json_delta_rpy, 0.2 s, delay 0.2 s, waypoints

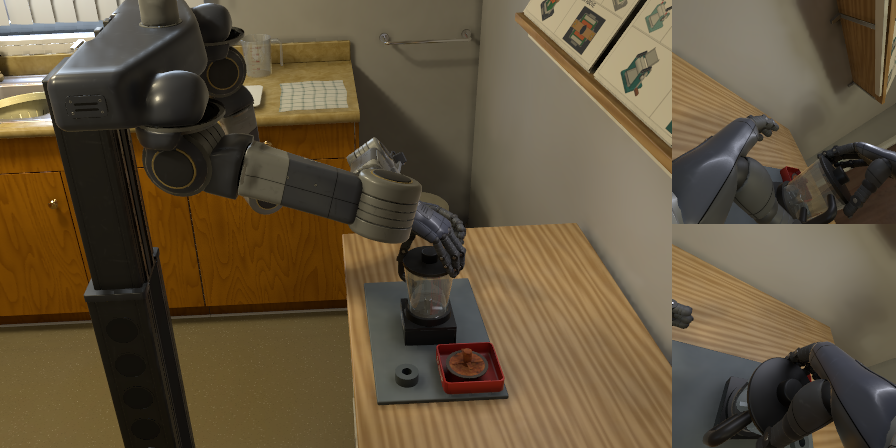R 482 -22 175, 0 0 -100, 93 -38 0, 96, tips 15 -11 123, 20 105 124, 3 101 126, -13 98 122, -28 96 107. L 502 127 152, -13 -99 0, -99 13 0, 96, tips 15 25 116, 21 -119 116, 4 -119 117, -13 -120 114, -28 -116 93. Base. Camera 272 -1165 929, 2 87 -50, 100 -5 -4

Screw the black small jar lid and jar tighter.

{"right": {"position": {"x": 0.8, "y": -0.2, "z": -2.3}, "rotation": {"roll": -0.3, "pitch": 0.1, "yaw": -18.9}, "grip": 0.86, "thumb": {"thumb_x": 3.1, "thumb_y": 36.0, "thumb_z": 3.9}, "index": {"index_x": 0.0, "index_y": -19.1, "index_z": 3.8}, "middle": {"middle_x": 0.5, "middle_y": -12.0, "middle_z": -0.4}, "ring": {"ring_x": 0.7, "ring_y": -2.0, "ring_z": 0.5}, "little": {"little_x": 0.0, "little_y": 3.0, "little_z": -1.7}}, "left": {"position": {"x": 0.7, "y": -0.5, "z": -0.4}, "thumb": {"thumb_x": 0.1, "thumb_y": 0.2, "thumb_z": -0.1}, "index": {"index_x": 0.0, "index_y": -0.2, "index_z": -0.4}, "middle": {"middle_x": 0.1, "middle_y": 0.0, "middle_z": -0.1}, "ring": {"ring_x": 0.1, "ring_y": 0.5, "ring_z": -0.3}, "little": {"little_x": 0.1, "little_y": 0.0, "little_z": 0.1}}, "base": {"forward": -0.2, "left": 0.0, "turn_left": 0.0}}
